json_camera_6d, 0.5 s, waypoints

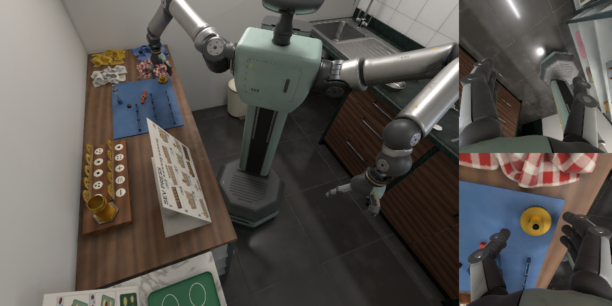R -450 -520 1472, -4 62 79, 84 -41 36, 89, tips 0 -54 145, 23 52 147, 0 53 147, -23 52 147. L 419 165 768, -4 61 79, -96 -25 15, 126, tips 0 76 145, 23 -74 147, 0 -74 147, -23 -74 147. Base. Camera 1706, 4 -61 -79
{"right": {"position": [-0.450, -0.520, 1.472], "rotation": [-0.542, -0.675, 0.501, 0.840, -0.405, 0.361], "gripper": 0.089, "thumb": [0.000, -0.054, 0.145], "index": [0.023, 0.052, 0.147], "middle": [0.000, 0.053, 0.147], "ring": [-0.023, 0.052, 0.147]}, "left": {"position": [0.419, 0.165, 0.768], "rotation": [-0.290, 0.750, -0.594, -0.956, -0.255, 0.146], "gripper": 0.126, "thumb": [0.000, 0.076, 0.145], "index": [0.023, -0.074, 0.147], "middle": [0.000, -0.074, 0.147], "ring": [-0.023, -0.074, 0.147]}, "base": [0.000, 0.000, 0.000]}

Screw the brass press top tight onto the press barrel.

{"right": {"position": [-0.451, -0.501, 1.499], "rotation": [-0.541, -0.677, 0.499, 0.840, -0.407, 0.360], "gripper": 0.057, "thumb": [0.000, -0.041, 0.145], "index": [0.023, 0.032, 0.147], "middle": [0.000, 0.033, 0.147], "ring": [-0.023, 0.032, 0.147]}, "left": {"position": [0.419, 0.164, 0.769], "rotation": [-0.290, 0.750, -0.594, -0.956, -0.254, 0.147], "gripper": 0.126, "thumb": [0.000, 0.076, 0.145], "index": [0.023, -0.074, 0.147], "middle": [0.000, -0.074, 0.147], "ring": [-0.023, -0.074, 0.147]}, "base": [0.000, 0.000, 0.000]}
